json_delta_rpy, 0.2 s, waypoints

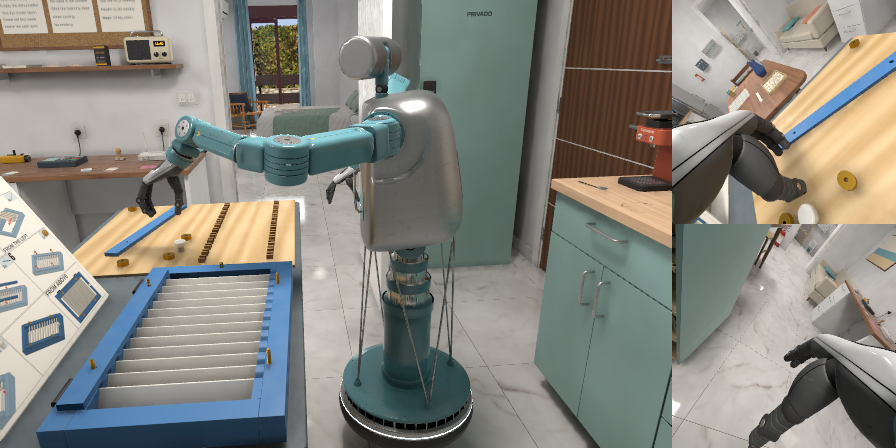R 261 -394 795, -8 0 -100, 100 0 -8, 96, tips 15 -12 123, 21 106 124, 4 106 125. L 621 365 985, -1 0 -100, -99 -15 1, 48, tips 15 -15 125, 21 -78 125, 4 -78 125. Base. Camera 20 1445 1340, 14 -93 -33, -99 -14 -2

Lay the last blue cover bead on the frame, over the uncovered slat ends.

{"right": {"position": {"x": 0.1, "y": 0.0, "z": -0.1}}, "left": {"position": {"x": 38.4, "y": -40.8, "z": -2.0}, "rotation": {"roll": 0.2, "pitch": -0.5, "yaw": -2.5}, "thumb": {"thumb_x": 0.1, "thumb_y": 0.2, "thumb_z": 0.0}, "index": {"index_x": 0.0, "index_y": -0.2, "index_z": 0.0}, "middle": {"middle_x": 0.0, "middle_y": -0.1, "middle_z": 0.0}}, "base": {"forward": -0.1, "left": 0.2, "turn_left": 0.0}}
